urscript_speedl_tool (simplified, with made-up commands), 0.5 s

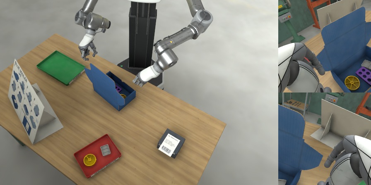R -265 1036 1017, 18 96 -22, -70 -3 -71, 19, tips 16 25 122, 17 74 124, 6 46 81, -11 43 71. L 49 1006 817, -17 95 25, 83 1 55, 16, tips 16 -28 122, 18 -74 124, 7 -47 80, -11 -43 72. Base. Camera 2052, 3 81 59, 100 -4 0

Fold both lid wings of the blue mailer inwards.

right: speedl(in_tool([0.020, 0.097, -0.024, -0.09, 0.34, 0.34]), a=5)
right: rq_move(215)
right: set_thumb([-0.001, 0.001, 0.000])
right: set_index([0.000, -0.001, 0.000])
right: set_middle([0.000, 0.002, 0.000])
right: set_ring([0.000, 0.000, 0.000])
left: speedl(in_tool([-0.044, -0.193, 0.004, 0.28, 0.32, -0.69]), a=5)
left: rq_move(216)
left: set_thumb([0.000, 0.000, 0.000])
left: set_index([0.000, 0.000, 0.000])
left: set_middle([0.000, 0.000, 0.000])
left: set_ring([0.000, 0.000, 0.000])
set_base([0.000, 0.000, 0.000])
